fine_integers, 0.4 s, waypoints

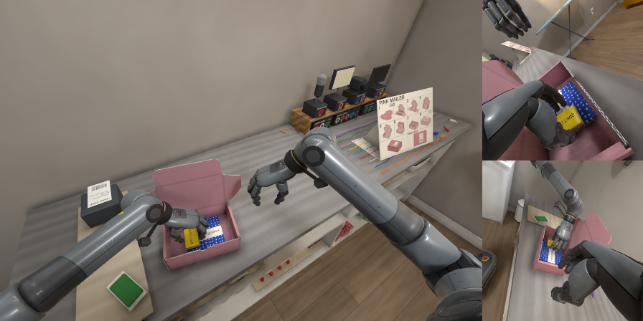R 472 -209 1002, -1 1 -100, 36 93 0, 39, tips 16 19 124, 26 75 125, 6 75 125, -15 75 121. L 516 31 845, 1 0 -100, -2 100 0, 49, tips 16 -12 124, 26 -78 125, 6 -79 125, -15 -78 121. Base. Camera 131 -25 1476, 73 -22 -65, -29 -96 0
47220,-20871,100169,-5740,-30729,-57,3927,1641,1893,12362,2606,7484,12523,560,7456,12468,-1511,7509,12074,51550,3088,84524,-303,31349,-20,4943,1611,-1236,12358,2638,-7809,12469,560,-7850,12467,-1540,-7842,12096,0,0,0

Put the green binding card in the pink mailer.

47213,-20866,100176,-5740,-30730,-56,3940,1647,1874,12363,2578,7491,12520,560,7429,12463,-1493,7431,12067,51365,4215,89828,-632,31339,-12,5755,1691,-981,12356,2712,-8332,12464,560,-8364,12463,-1615,-8362,12092,-2,1,-3
